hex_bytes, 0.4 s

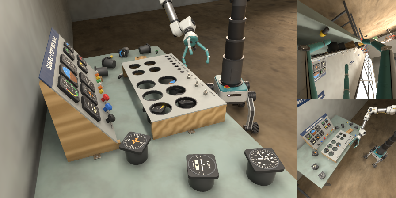R 204 497 1141, 0 41 -91, 63 -71 -32, 119, tips 0 -66 199, 57 33 200, -57 33 200. Base. Camera 1392, -4 53 85, 100 8 0

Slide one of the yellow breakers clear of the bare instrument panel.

81B8127E780080080052E800800800800800800800800800800800800
